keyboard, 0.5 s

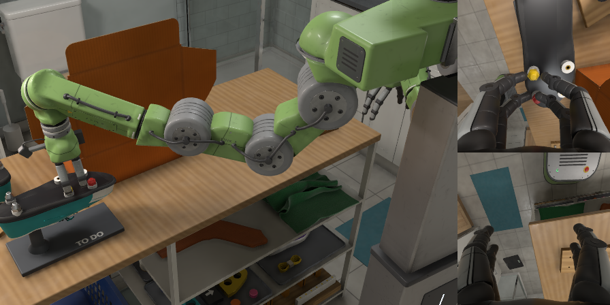R 518 869 1439, 0 100 0, -88 0 -47, 126, tips 18 -74 147, 18 74 147, -18 74 147, -18 -74 147. L -356 787 952, 7 100 3, -41 0 91, 22, tips 19 19 147, 18 -19 147, -18 -10 144, -18 11 144. Base. Camera 982, 1 59 81, 100 -1 0

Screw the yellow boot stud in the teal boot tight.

L> a16 w8 q62 z2 middle 0 -6 2 ring 0 6 2
